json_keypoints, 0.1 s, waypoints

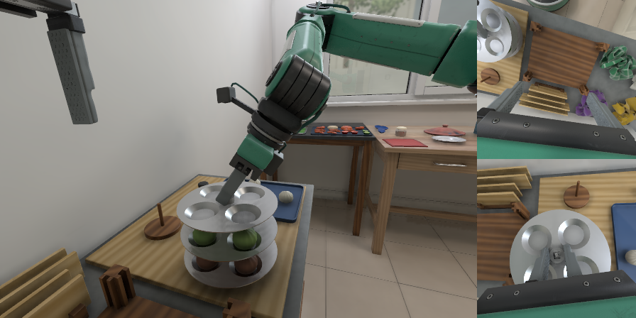R 576 -36 985, 56 5 -82, 8 -100 0, 25. L 639 205 1152, 0 0 -100, 0 100 0, 110. Base. Camera 449 302 1164, 27 -91 -31, -96 -27 -5
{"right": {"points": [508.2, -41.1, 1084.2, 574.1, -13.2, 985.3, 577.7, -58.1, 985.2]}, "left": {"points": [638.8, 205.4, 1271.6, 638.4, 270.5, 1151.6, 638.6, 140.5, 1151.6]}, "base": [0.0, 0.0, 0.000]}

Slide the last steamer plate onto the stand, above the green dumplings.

{"right": {"points": [508.3, -41.2, 1084.5, 573.5, -4.9, 985.6, 578.3, -66.7, 985.5]}, "left": {"points": [638.7, 204.8, 1271.7, 638.5, 269.9, 1151.8, 638.6, 139.9, 1151.6]}, "base": [-0.2, 0.3, 0.000]}
